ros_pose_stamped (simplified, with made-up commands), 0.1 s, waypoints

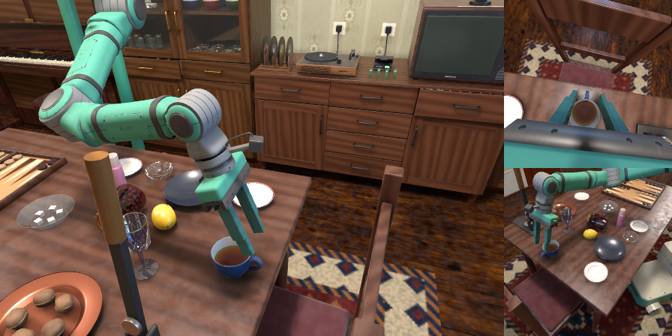R 794 -52 880, 28 20 -94, 58 -81 0, 55. Camera 1208 -327 1364, -70 47 -54, 58 81 -4
pose: {position: {x: 0.7942, y: -0.0524, z: 0.8805}, orientation: {x: -0.937, y: -0.302, z: -0.165, w: 0.054}}
gripper: {position: 0.0547}

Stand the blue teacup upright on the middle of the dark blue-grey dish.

pose: {position: {x: 0.7953, y: -0.0510, z: 0.8746}, orientation: {x: -0.935, y: -0.307, z: -0.165, w: 0.057}}
